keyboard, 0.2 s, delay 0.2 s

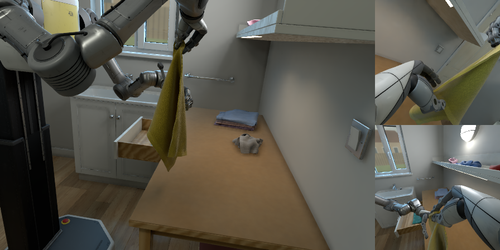R -24 31 867, -41 77 48, 62 -14 77, 0, tips 18 45 134, 27 57 136, 4 52 136, -11 46 129. L -28 241 943, -18 31 -94, -98 0 19, 43, tips 14 -21 134, 24 -80 135, 6 -80 135, -12 -81 131. Base. Camera 1363, 3 33 94, 100 -8 0

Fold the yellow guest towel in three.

-
